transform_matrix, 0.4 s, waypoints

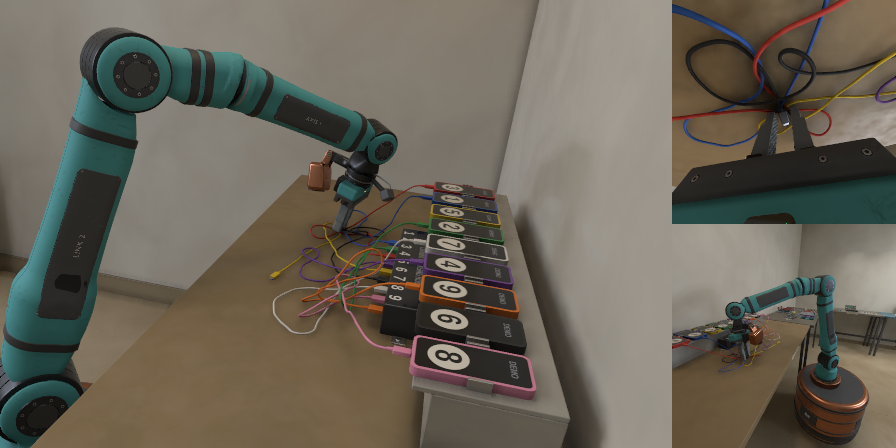R 615 401 24, -23 12 -97, -46 -89 0, 20. Camera 495 -807 513, 8 92 -37, 99 -5 10
matrix: 0.858 -0.458 -0.233 0.615 -0.443 -0.889 0.117 0.401 -0.260 0.003 -0.965 0.024; gripper: 0.020

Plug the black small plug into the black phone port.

matrix: 0.861 -0.452 -0.233 0.614 -0.437 -0.892 0.116 0.401 -0.260 0.002 -0.966 0.024; gripper: 0.000
